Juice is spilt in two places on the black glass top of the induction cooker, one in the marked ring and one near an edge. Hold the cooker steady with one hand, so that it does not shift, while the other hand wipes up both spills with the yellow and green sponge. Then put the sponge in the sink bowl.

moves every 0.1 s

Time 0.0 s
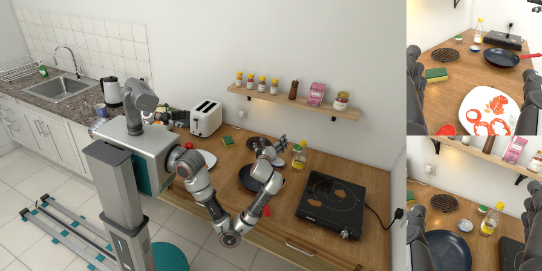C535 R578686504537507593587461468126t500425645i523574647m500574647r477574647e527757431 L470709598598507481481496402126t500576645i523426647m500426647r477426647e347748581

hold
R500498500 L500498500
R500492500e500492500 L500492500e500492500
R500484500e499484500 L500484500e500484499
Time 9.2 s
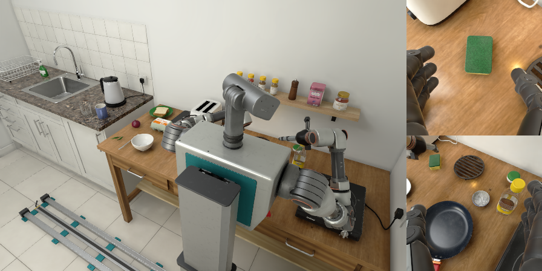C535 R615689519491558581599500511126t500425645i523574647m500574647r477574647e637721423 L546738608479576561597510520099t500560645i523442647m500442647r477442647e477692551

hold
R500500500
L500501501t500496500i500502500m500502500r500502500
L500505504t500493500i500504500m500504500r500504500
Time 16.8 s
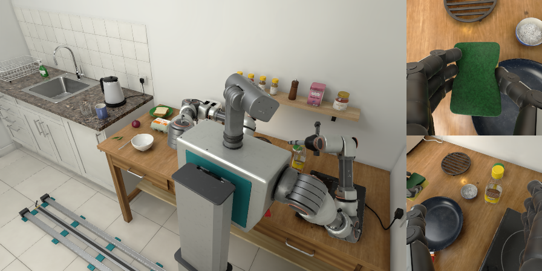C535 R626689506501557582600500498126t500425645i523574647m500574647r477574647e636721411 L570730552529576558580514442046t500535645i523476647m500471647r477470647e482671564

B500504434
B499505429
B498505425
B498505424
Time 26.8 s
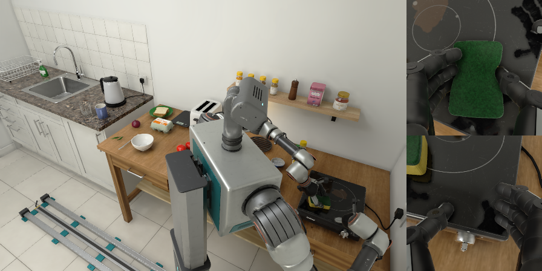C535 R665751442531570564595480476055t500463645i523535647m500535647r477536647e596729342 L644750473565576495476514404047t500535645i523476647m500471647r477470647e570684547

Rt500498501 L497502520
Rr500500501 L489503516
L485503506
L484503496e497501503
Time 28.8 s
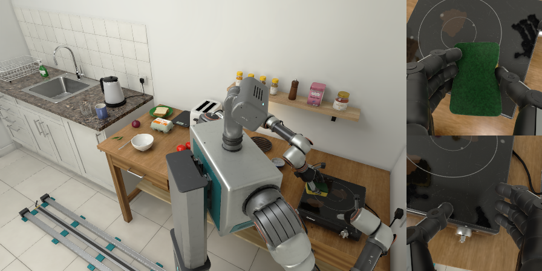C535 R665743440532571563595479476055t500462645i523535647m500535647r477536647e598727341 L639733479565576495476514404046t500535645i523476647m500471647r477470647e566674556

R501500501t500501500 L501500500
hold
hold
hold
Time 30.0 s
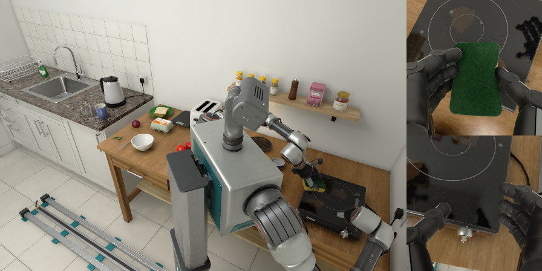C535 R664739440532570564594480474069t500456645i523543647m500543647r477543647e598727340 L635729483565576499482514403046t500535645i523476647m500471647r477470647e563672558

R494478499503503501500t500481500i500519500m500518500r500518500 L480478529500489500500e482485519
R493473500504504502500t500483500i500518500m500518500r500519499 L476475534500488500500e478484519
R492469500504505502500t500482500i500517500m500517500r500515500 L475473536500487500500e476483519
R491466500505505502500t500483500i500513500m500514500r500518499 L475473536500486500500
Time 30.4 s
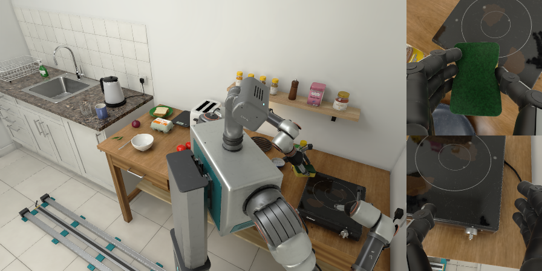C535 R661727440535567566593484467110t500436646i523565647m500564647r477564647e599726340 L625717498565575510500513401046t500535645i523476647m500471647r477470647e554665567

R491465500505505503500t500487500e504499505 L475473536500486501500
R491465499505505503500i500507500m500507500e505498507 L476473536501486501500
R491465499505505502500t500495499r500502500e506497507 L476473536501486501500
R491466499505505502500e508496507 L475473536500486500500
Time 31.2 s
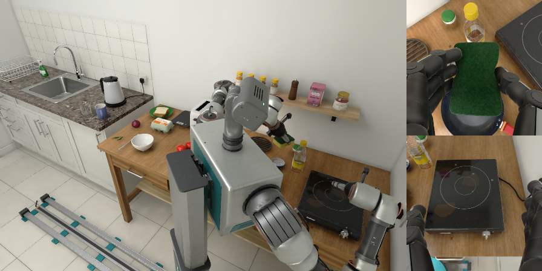C535 R653696440541559570587497452126t500424645i523574647m500574647r477574647e605723346 L603694530555576535539514409046t500535645i523476647m500471647r477470647e528652579

R494477500503504502500e510494509 L479476531500488500500
R495481500502503501500e508495508 L482480526500490500500
R497486500502502501500 L488486519501493501500
R499493500 L493492512501495501500
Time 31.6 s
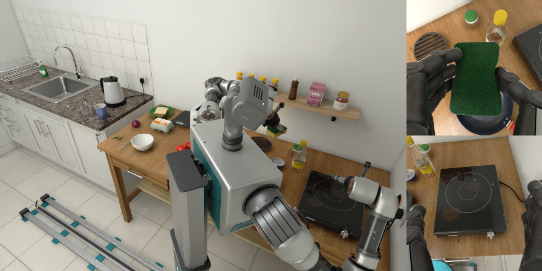C535 R651689440543557570585500448126t500424645i523574647m500574647r477574647e609721350 L596686541550576542550514415046t500535645i523476647m500471647r477470647e516648581

R500497500 L497496505
L499499501500499500500
L500500500
hold
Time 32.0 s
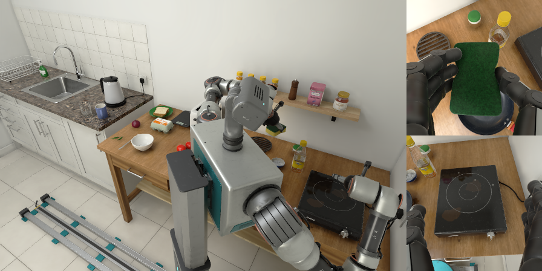C535 R651689440542558570585500448126t500424645i523574647m500574647r477574647e609721350 L596685541549576543552514416046t500535645i523476647m500471647r477470647e515648581

hold
B498503501
B495507502
B491511503
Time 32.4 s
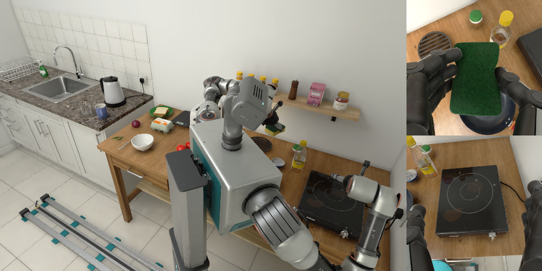C535 R649689441542558570586500448126t500424645i523574647m500574647r477574647e608721351 L594685543549576543552514416046t500535645i523476647m500471647r477470647e513648582

R498499501 B487516504
B483521505
B479526506
B476530507
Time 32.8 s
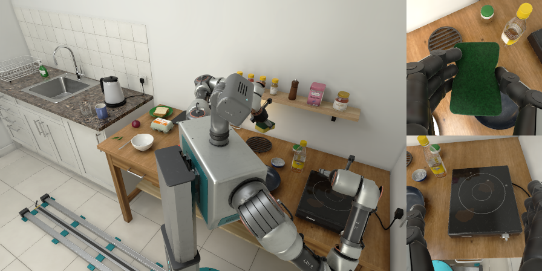C535 R638689450541558571587500450126t500424645i523574647m500574647r477574647e600721358 L581685551548576544554514417046t500535645i523476647m500471647r477470647e502648588

B473534508
B471537509
B468541509
B466545510
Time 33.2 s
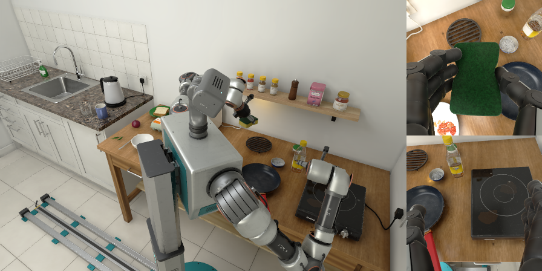C535 R619689465539558572588500452126t500424645i523574647m500574647r477574647e584721372 L559685564547576545556514418046t500535645i523476647m500471647r477470647e480648598

B464549511
B462551512
B460554512
B460556513
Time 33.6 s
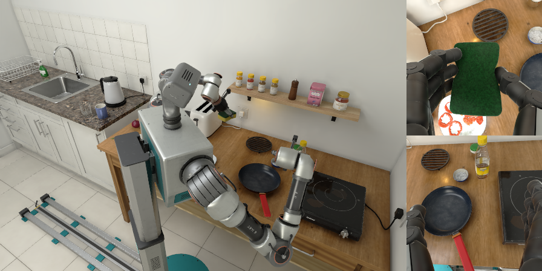C535 R594689485536558573590500455126t500424645i523574647m500574647r477574647e562721389 L530685582545576547559514420046t500535645i523476647m500471647r477470647e450648612

B460558513
B460559513
B459561513
B460562514
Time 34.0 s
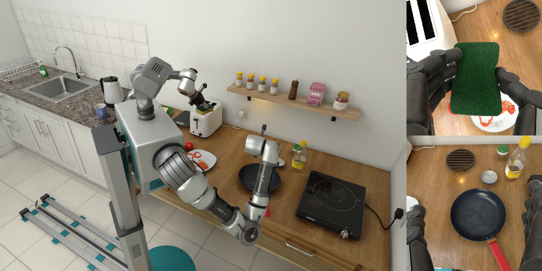C535 R565689507533558575591500459126t500424645i523574647m500574647r477574647e538721410 L498686601543576549562514423046t500535645i523476647m500471647r477470647e417648628

B461562514
B461561513
B463560513
B465559512
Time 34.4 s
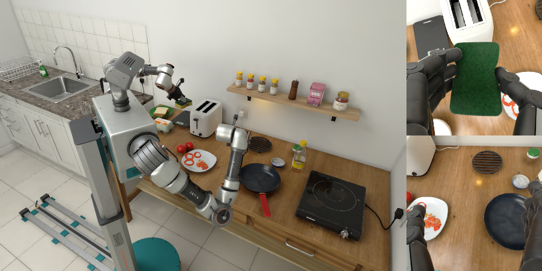C535 R536689528530558576593500463126t500424645i523574647m500574647r477574647e513721431 L465685620542576550565514425046t500535645i523476647m500471647r477470647e383648644

B467557512
B468555512
B470553511
B473550510
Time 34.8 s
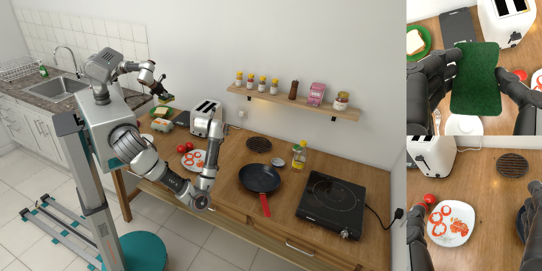C535 R511689547528558577594500466126t500424645i523574647m500574647r477574647e491721449 L437685636540576552568514428046t500535645i523476647m500471647r477470647e354648658

B475546510
B478542509
B481538508
B483534507
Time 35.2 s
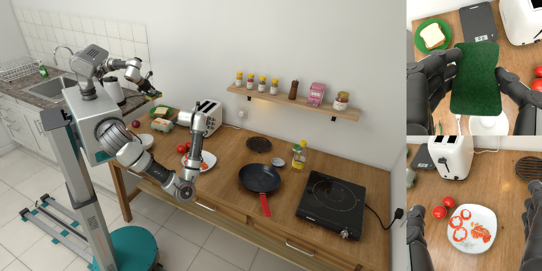C535 R493689561526558578595500468126t500424645i523574647m500574647r477574647e474721463 L416685648539576553569514429046t500535645i523476647m500471647r477470647e331648668

B485529506
B488524505
B491519504
B493513503
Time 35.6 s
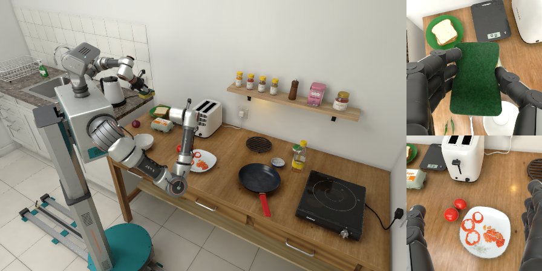C535 R482689569525558578595500470126t500424645i523574647m500574647r477574647e464721471 L404685655538576553570514430046t500535645i523476647m500471647r477470647e318648674

B496508501
hold
B498504501
B496508502
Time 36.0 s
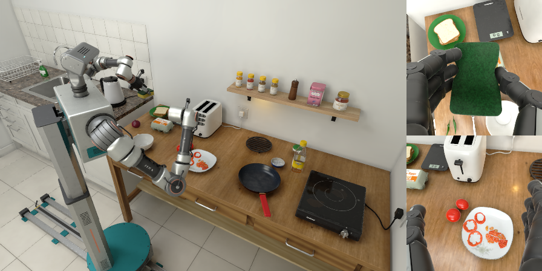C535 R481689570524558578595500470126t500424645i523574647m500574647r477574647e462721473 L403685656537576554571514431046t500535645i523476647m500471647r477470647e315648675

B493514503
B491520504
B488526506
B485530507
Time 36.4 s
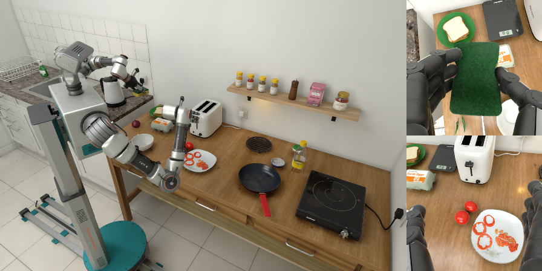C535 R471689577523558578596500472126t500424645i523574647m500574647r477574647e455721479 L392686662537576554572514432046t500535645i523476647m500471647r477470647e306648679

B484535507
B483540508
B480544509
B478548510
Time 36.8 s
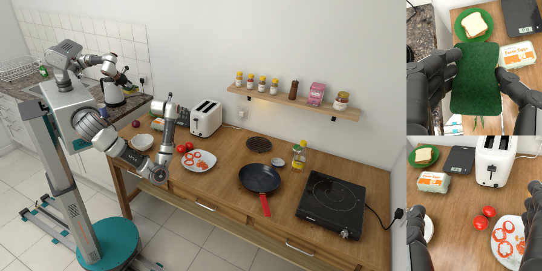C535 R453689591521558579597500474126t500424645i523574647m500574647r477574647e440721491 L372686673535576555573514434046t500535645i523476647m500471647r477470647e286648688

B478552511
B477555512
B475558513
B475562513
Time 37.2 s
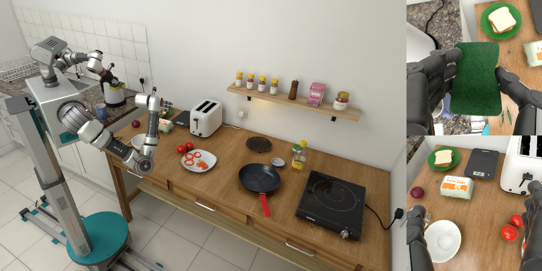C535 R428689609518558580597500478126t500424645i523574647m500574647r477574647e419721509 L343685689533576556576514436046t500535645i523476647m500471647r477470647e258648699

B475565513
B475566513
B475567514
B475569514
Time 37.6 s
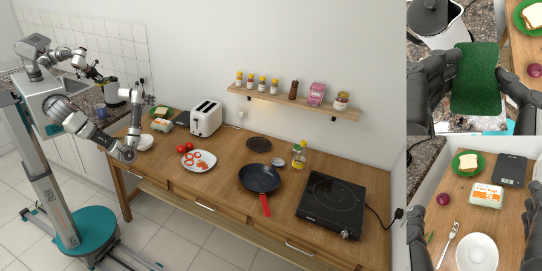C535 R398689631515558580598500482126t500424645i523574647m500574647r477574647e394721529 L310686707531576557578514439046t500535645i523476647m500471647r477470647e225648713

B476570514
B477569514
B478569514
B479568514
